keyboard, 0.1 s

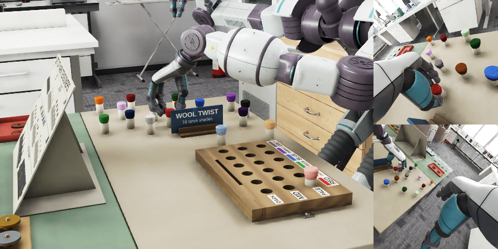R 19 209 2046, 0 100 0, -83 0 -55, 119, tips 21 -14 152, 30 130 154, 6 130 155. L -67 461 1618, 0 100 1, 89 0 -46, 33, tips 21 -32 153, 34 -85 154, 9 -86 154. Base. Camera 1366, -1 30 95, 100 4 0

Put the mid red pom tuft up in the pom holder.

L> f1 x7 middle 0 2 0
